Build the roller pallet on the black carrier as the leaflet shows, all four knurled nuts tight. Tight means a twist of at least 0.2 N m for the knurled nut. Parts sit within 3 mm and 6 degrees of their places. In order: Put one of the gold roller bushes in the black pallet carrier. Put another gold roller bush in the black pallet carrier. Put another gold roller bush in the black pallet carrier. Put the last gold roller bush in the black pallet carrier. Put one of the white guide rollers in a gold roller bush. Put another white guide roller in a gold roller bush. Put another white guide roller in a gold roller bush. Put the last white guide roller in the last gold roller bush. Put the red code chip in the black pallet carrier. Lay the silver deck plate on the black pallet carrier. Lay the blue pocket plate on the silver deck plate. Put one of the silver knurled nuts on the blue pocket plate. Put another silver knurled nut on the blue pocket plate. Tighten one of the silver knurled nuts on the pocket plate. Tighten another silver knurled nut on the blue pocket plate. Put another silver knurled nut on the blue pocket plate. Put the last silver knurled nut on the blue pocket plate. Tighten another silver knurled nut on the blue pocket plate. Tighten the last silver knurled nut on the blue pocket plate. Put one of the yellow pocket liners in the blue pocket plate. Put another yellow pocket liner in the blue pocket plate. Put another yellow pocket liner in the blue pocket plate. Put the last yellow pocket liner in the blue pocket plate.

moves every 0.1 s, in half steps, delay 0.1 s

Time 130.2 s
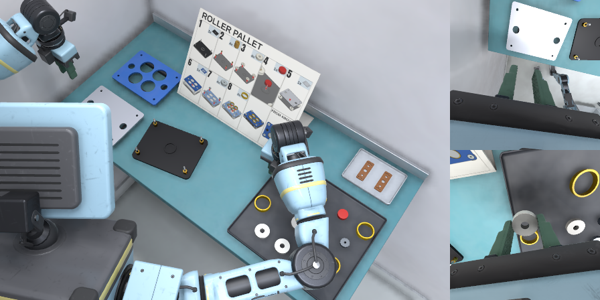C560 R530788396500600500583500444040e539749321 L384747456500600500579500439026e333716403

R405494553
R403500552
R405500555
R405500555
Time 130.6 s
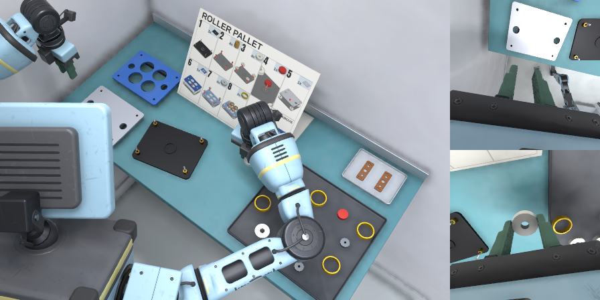C560 R510786408500600500583500444040e534747337 L384747456500600500579500439026e333716403

R405500555e452494576
R405500555e446490575
R405498555e441492574
R405500553e435496571
